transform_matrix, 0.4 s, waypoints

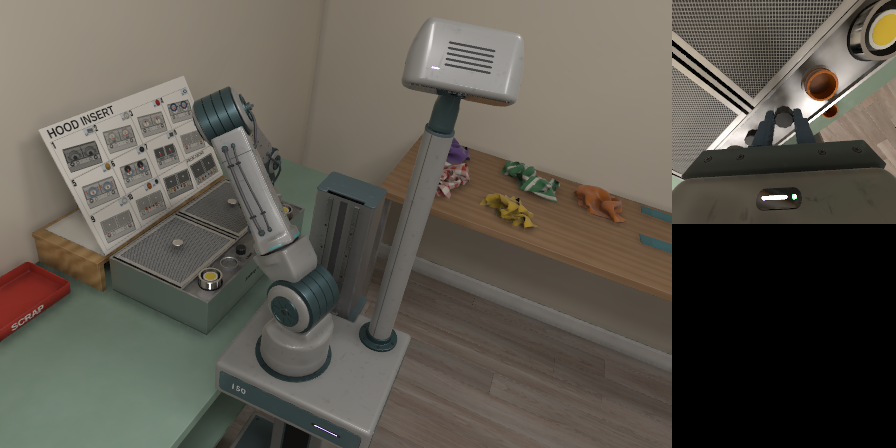R -294 -295 982, 1 0 -100, -75 66 -1, 27. Base. Camera 772 245 1834, -80 -23 -56, -38 91 16
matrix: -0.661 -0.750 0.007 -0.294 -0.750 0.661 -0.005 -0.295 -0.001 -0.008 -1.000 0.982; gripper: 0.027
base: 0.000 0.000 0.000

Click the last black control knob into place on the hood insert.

matrix: -0.662 -0.749 0.007 -0.294 -0.749 0.662 -0.005 -0.295 -0.001 -0.008 -1.000 0.973; gripper: 0.017
